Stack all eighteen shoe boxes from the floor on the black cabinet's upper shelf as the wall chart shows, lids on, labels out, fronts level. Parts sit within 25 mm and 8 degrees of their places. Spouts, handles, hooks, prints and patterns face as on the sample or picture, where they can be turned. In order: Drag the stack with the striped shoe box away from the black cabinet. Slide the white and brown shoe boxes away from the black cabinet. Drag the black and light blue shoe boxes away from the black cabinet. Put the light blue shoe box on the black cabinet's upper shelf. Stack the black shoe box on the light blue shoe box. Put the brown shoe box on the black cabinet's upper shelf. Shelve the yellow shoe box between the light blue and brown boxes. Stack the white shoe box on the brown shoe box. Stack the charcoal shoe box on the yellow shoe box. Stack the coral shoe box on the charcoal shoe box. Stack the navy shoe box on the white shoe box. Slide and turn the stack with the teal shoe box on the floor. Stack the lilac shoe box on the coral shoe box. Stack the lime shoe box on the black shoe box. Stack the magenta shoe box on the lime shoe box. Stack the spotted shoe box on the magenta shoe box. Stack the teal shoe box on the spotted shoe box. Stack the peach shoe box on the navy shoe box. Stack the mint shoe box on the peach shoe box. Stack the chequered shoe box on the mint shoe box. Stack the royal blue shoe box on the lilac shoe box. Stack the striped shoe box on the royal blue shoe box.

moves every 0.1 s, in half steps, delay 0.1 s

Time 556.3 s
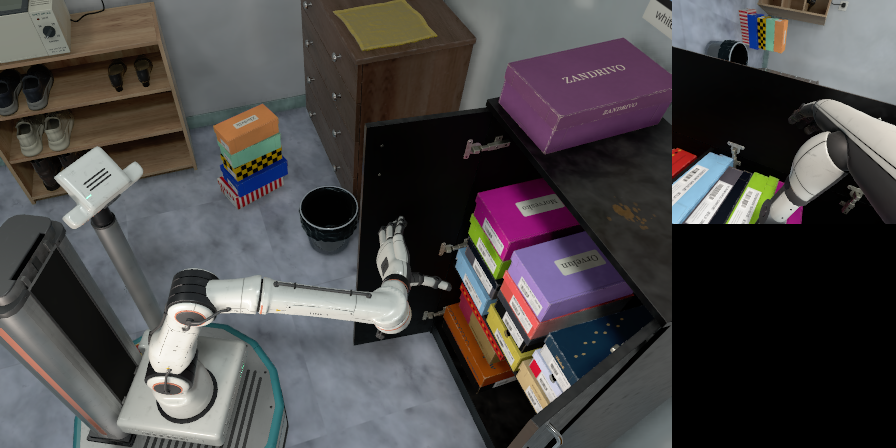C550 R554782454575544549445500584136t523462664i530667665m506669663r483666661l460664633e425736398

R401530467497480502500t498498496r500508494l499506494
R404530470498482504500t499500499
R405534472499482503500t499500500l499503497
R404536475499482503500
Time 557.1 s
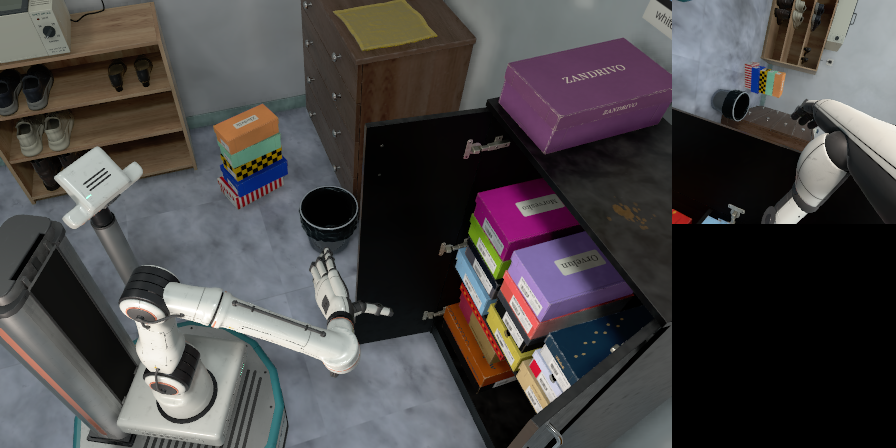C550 R513798443561545565427501568136t522457659i530674659m506675660r483676654l459671626e404731397

R427570491498490504500
R441578498
R455584504
R468586507499502503500
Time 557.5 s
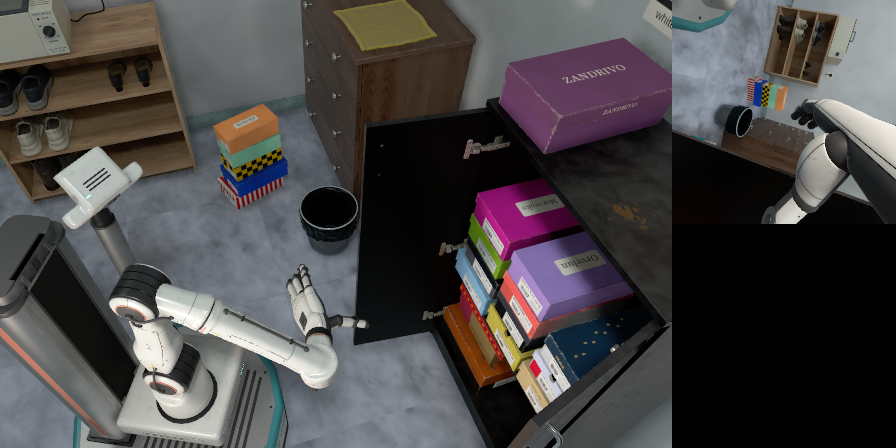C550 R498814442557546568423500564136t522457659i530674659m506675660r483676654l459671626e399730397

R484578508498504504500
R493562507498504504500
R499544506497504502500
R501522502
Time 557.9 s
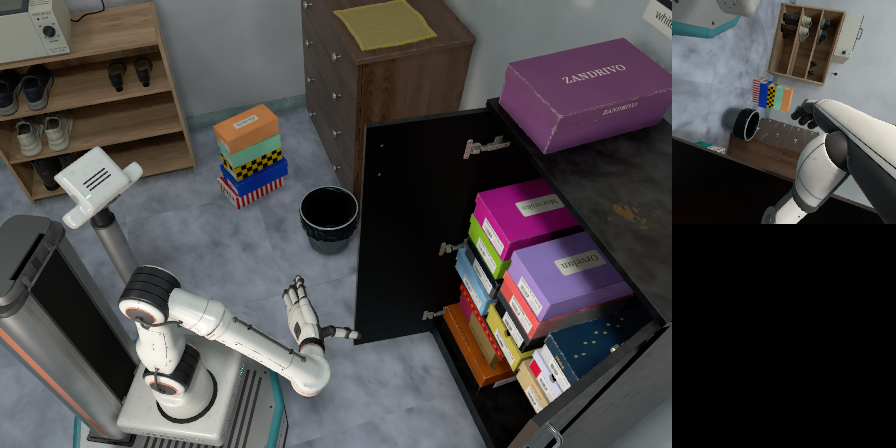C550 R495830444559547566425500567136t522457659i530674659m506675660r483676654l459671626e404731397

hold
hold
hold
hold
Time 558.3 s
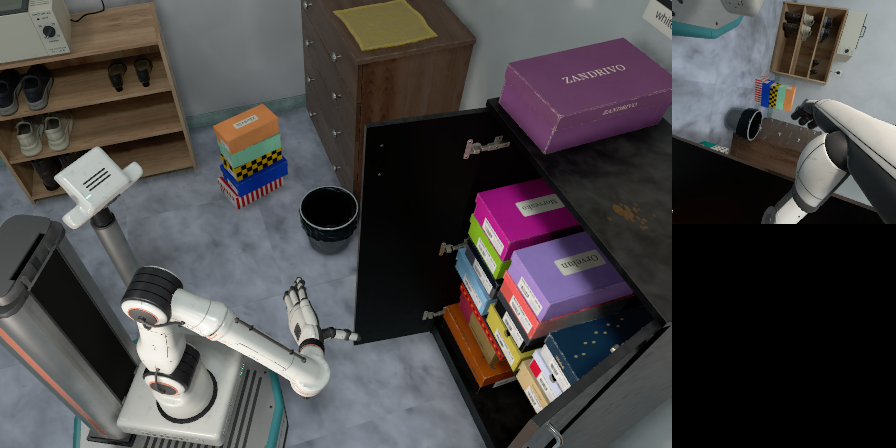C550 R495832444559548565426500567136t522457659i530674659m506675660r483676654l459671626e405731396

hold
R500500500
hold
R500500500
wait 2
B499503502
B494512506
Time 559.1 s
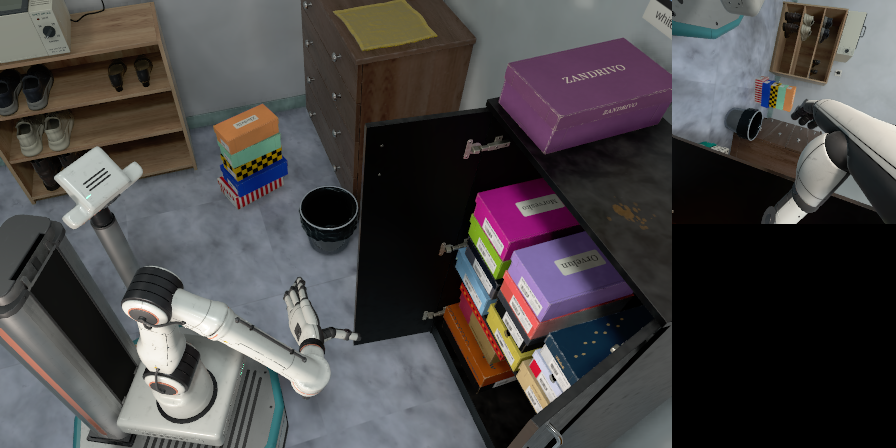C550 R495832444559548565426500567136t522457659i530674659m506675660r483676654l459671626e406731396

B488524512
B482536519
B477545525
B474551527
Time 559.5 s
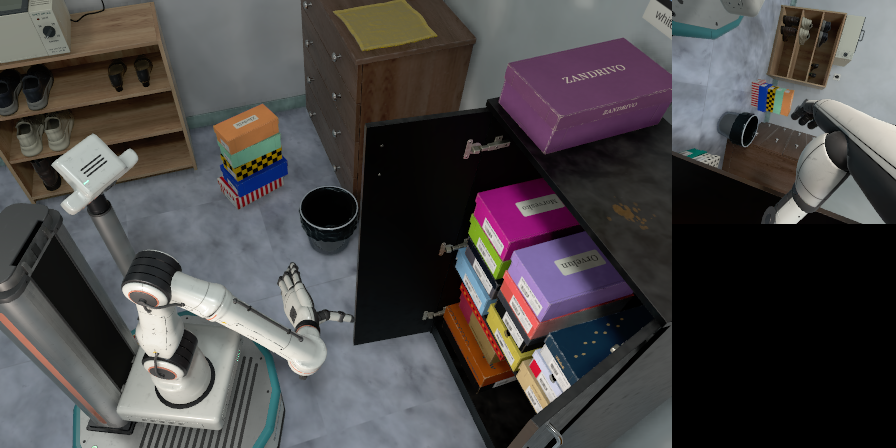C550 R489832461556548568423500563136t522457659i530674659m506675660r483676654l459671626e403731407

B472554529
B472554530
B475550527
B478544524
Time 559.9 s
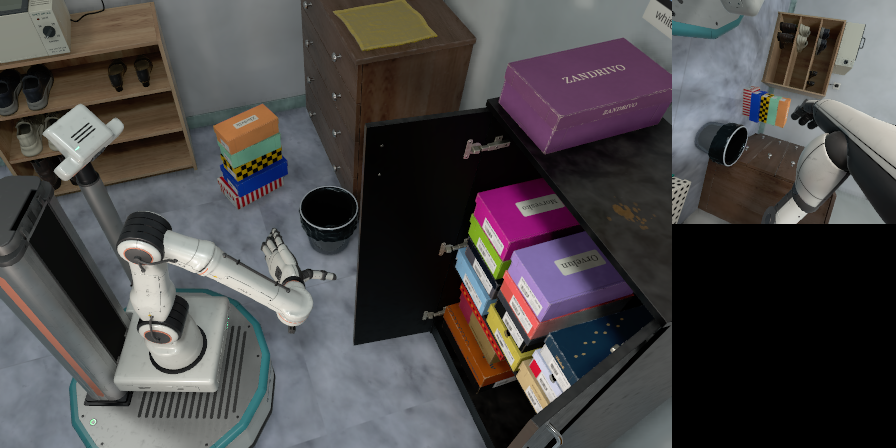C550 R474832495550548572418500557136t522457659i530674659m506675660r483676654l459671626e393731433

B482536520
B487525514
B494512506
hold
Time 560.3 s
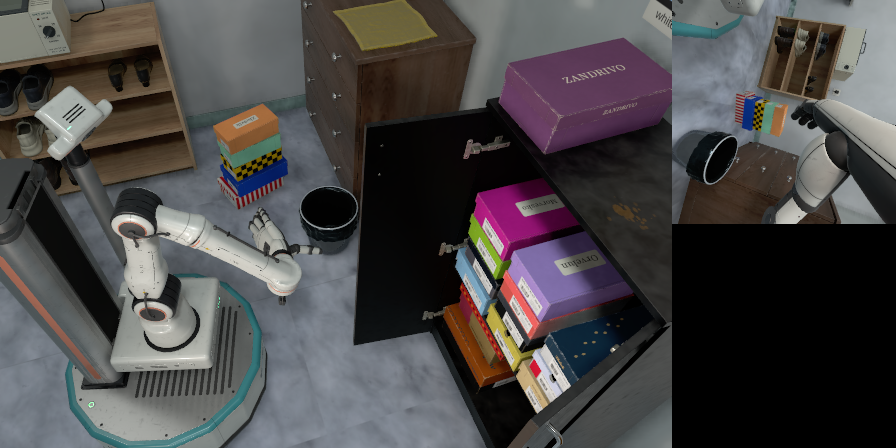C550 R464832515546548574415501553136t522457659i530674659m506675660r483676654l459671626e385731451

hold
hold
hold
R504516505500502500500
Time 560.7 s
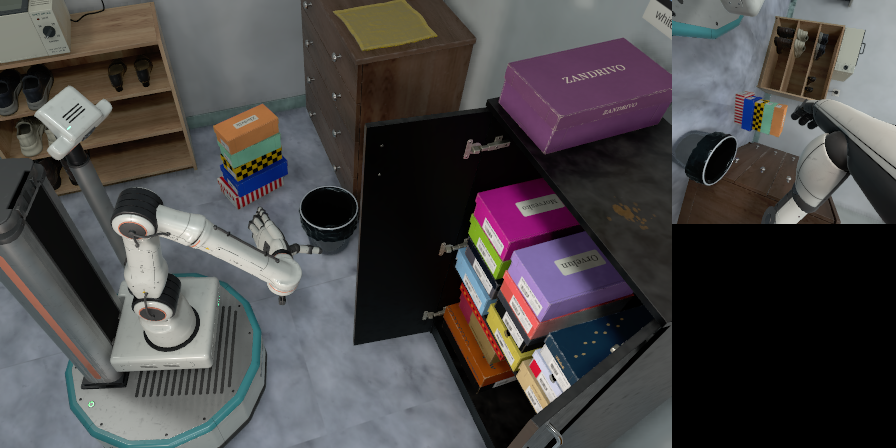C550 R465832515546548575415500552136t522457659i530674659m506675660r483676654l459671626e385731452

R513536510500506500500
R522558517500512500500
R529572522502514499500
R537584526500516500500
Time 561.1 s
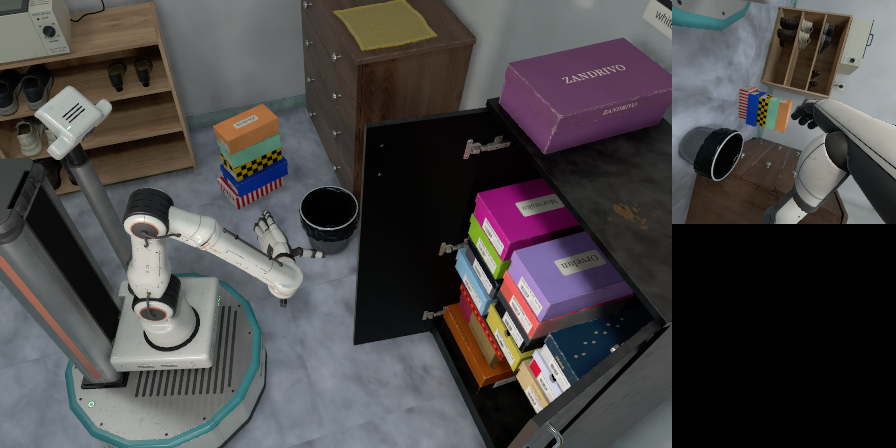C550 R468842518550548572418500557136t522457659i530674658m506675659r483676654l458671626e391732452

R543592530500520500500
R550592531500522500500
R552590530498522501500
R554588529498522501500
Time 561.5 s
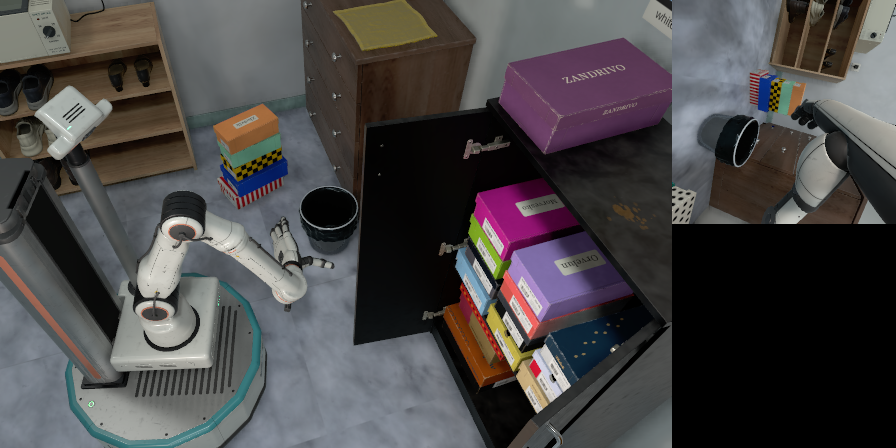C550 R479862524560548564427500569136t522457659i530674658m506675660r483676654l458671626e410738455

R554588529500524500500
R558588530500524500500
R558586530500524500500
R558584530500526500500
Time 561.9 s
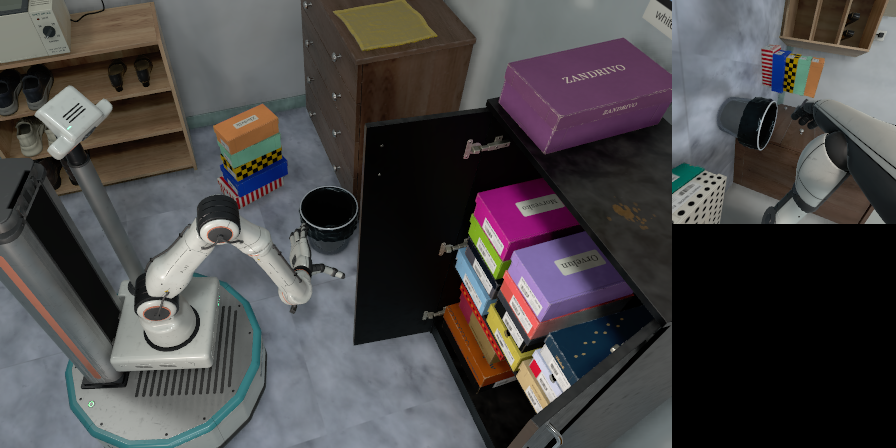C550 R492881530570549552440500580136t522457659i530674658m506675660r483676654l458671626e427749462

R558586530500526500500
R558586530500526500500
R558588530500528500500
R556586530500528500500
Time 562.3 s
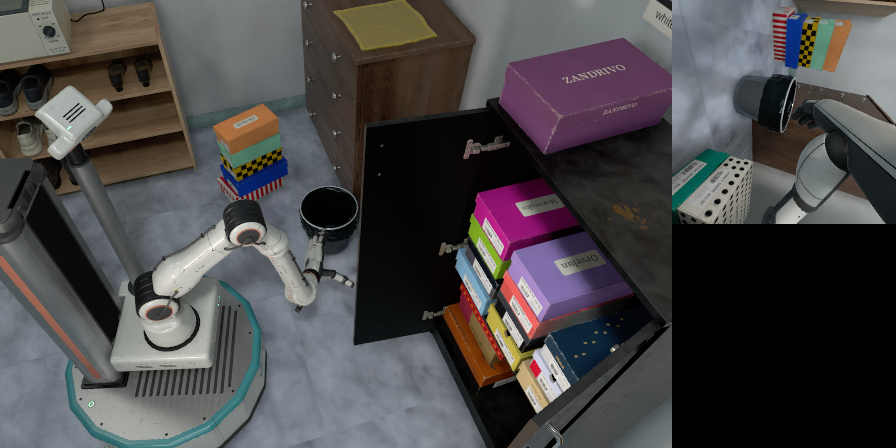C550 R506901536578550537457500590136t522457659i530674658m506675659r483676654l458671626e440764472

R555588531500528500500
R554588529502528499500
R550582526501526497500
R548572521499520498500
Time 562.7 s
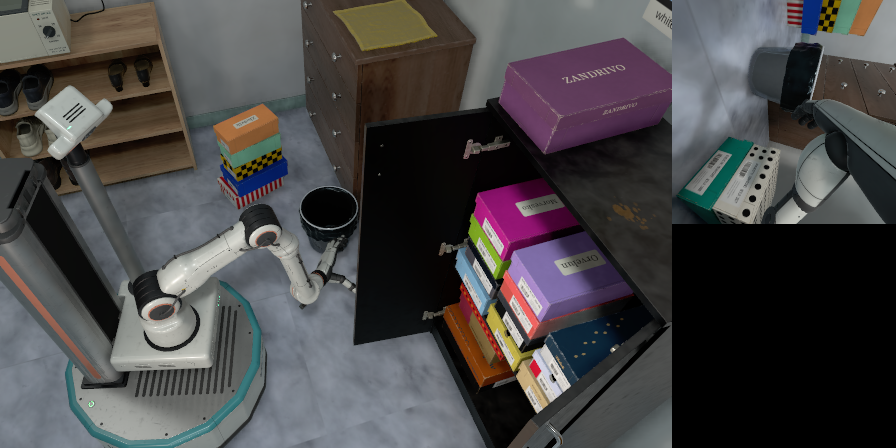C550 R518921542584550520477500597136t522457659i530674659m506675660r483676654l458671626e448782484

R546560517500514500500
R547550513502508499500
R543538508
R534524503
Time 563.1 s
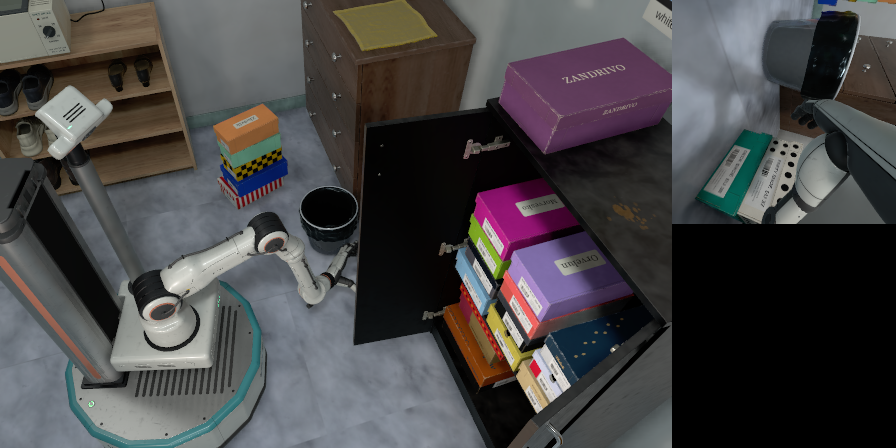C550 R528935545586550511487500599136t522457659i530674658m506675659r483676654l458671626e451798491

R525514502
R513506501
hold
hold
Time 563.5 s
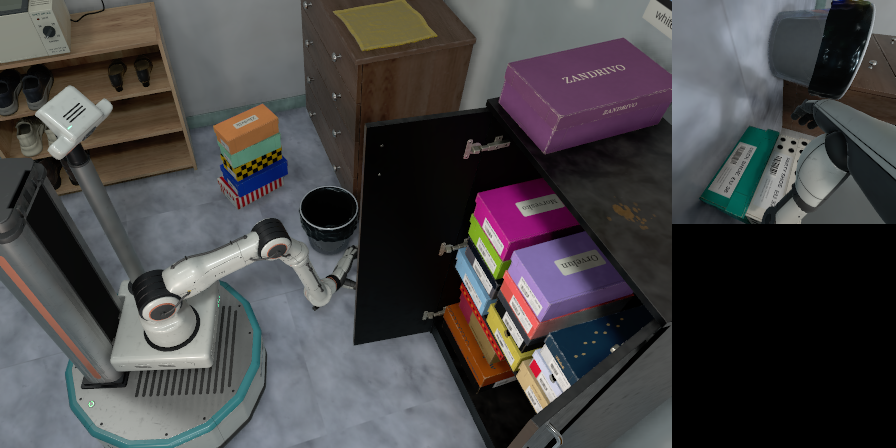C550 R532938545586550512486500599136t522457659i530674658m506675659r483676654l458671626e452804490

hold
hold
hold
R502496499
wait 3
R507502501
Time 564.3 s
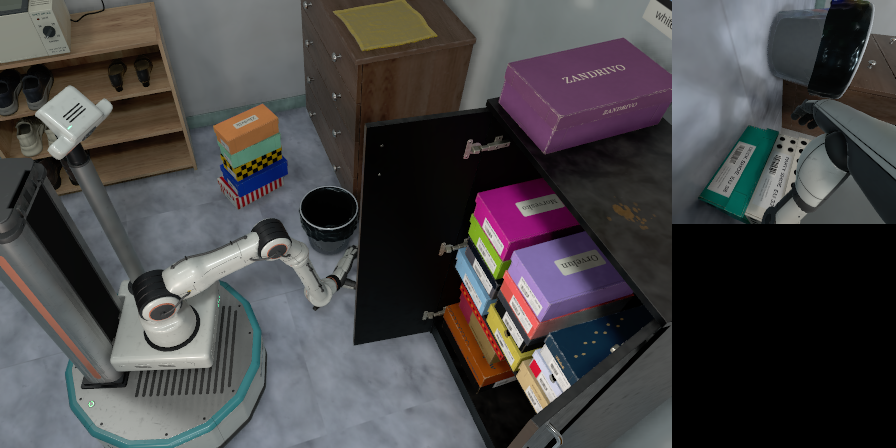C550 R533938545586550512486500599136t522457659i530674658m506675659r483676654l458671626e453804490

R518506501
R525506502
R528502504
R530498505
